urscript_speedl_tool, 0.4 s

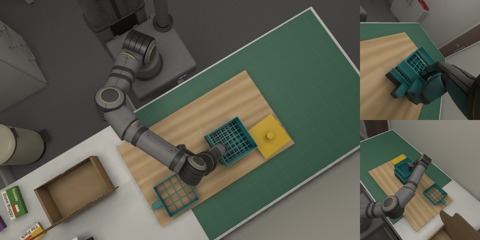R 116 903 14, -1 100 -8, 85 5 52, 36, tips 12 12 104, 18 60 105, 3 61 105. Base. Camera 1045, 0 99 14, 100 0 0

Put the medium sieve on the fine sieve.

speedl(in_tool([0.003, 0.001, 0.007, 0.00, 0.00, 0.00]), a=5)
rq_move(189)
set_thumb([0.000, 0.000, 0.000])
set_index([0.000, 0.000, 0.000])
set_middle([0.000, 0.000, 0.000])
set_base([0.000, 0.000, 0.000])
